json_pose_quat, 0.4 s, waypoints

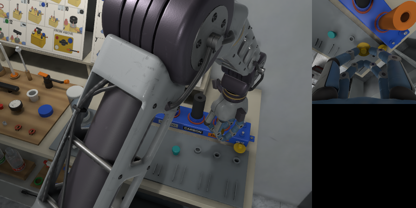R 824 -199 121, 1 0 -100, 65 -76 0, 21, tips 18 -17 146, 18 19 146, -18 4 146, -18 -6 146. Camera 287 -162 748, 66 21 -72, 32 -95 2
{"arm": {"position": [0.824, -0.199, 0.121], "rotation": [0.001, 0.938, 0.347, 0.002], "gripper": 0.021, "thumb": [0.018, -0.017, 0.146], "index": [0.018, 0.019, 0.146], "middle": [-0.018, 0.004, 0.146], "ring": [-0.018, -0.006, 0.146]}}

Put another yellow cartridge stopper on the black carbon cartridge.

{"arm": {"position": [0.896, -0.134, 0.174], "rotation": [0.003, 0.962, 0.273, 0.002], "gripper": 0.006, "thumb": [0.018, 0.001, 0.138], "index": [0.018, -0.008, 0.134], "middle": [-0.018, -0.021, 0.130], "ring": [-0.018, 0.019, 0.131]}}
